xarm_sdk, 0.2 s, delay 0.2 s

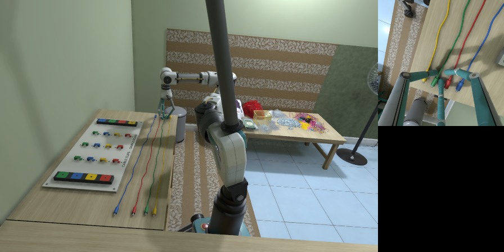R 241 -632 12, 0 1 -100, 91 -40 0, 20, tips 0 -16 199, 15 9 199, -13 8 199. Base. Camera 466 718 732, -25 -83 -49, -97 24 8
arm.set_servo_cartesian([241.1, -631.6, 11.7, -180.0, -0.5, 66.2])
arm.set_gripper_position(96)
arm.move_thumb(0.0, -16.4, 199.5)
arm.move_index(15.0, 8.5, 199.5)
arm.move_middle(-13.0, 8.0, 199.2)
base.move(0.0, 0.0, 0.0)

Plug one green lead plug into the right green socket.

arm.set_servo_cartesian([240.0, -639.3, 11.4, -180.0, -0.4, 58.2])
arm.set_gripper_position(103)
arm.move_thumb(0.0, -16.7, 199.7)
arm.move_index(14.1, 8.4, 199.5)
arm.move_middle(-14.3, 8.7, 199.7)
